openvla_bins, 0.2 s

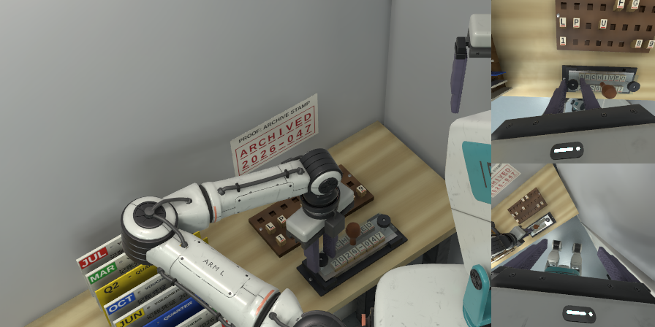R 403 -95 1292, 9 64 76, 99 2 -13, 128. L 144 179 1551, 8 64 76, 72 -57 40, 34. Camera 2149, -9 -64 -76

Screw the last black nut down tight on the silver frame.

128 128 128 128 128 128 255 128 128 128 128 127 127 0
